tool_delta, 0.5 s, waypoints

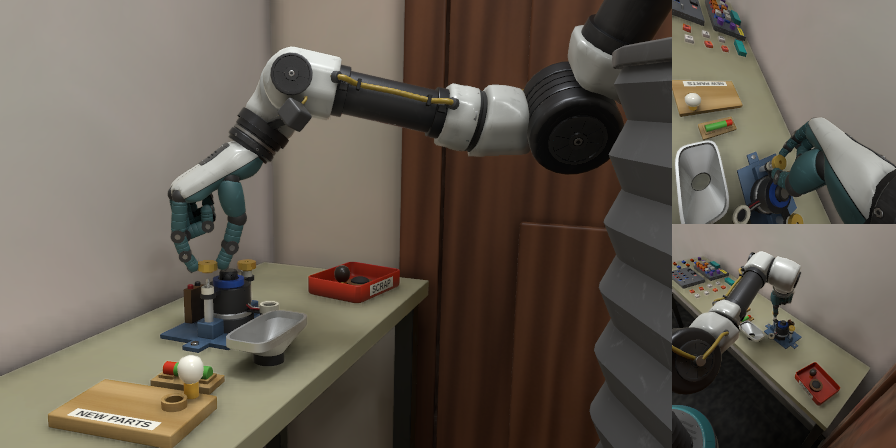R -150 185 770, -1 100 0, -96 0 -28, 9, tips 15 30 124, 16 63 125, 7 45 63, -10 42 56, -22 42 51. Base. Camera 284, 0 18 98, 100 0 0

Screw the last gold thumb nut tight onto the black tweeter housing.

R500500506500500500491t501513496i502488497m500500500r500500500l500500500 B500500500
